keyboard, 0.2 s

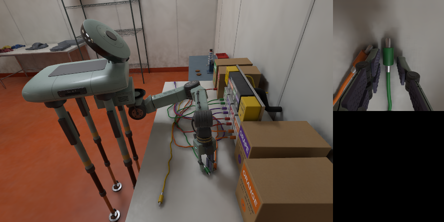R 128 659 501, 6 98 -17, -95 0 -33, 28. Base. Camera 682, -4 56 83, 100 8 0

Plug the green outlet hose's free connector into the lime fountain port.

> d1 f1 s1
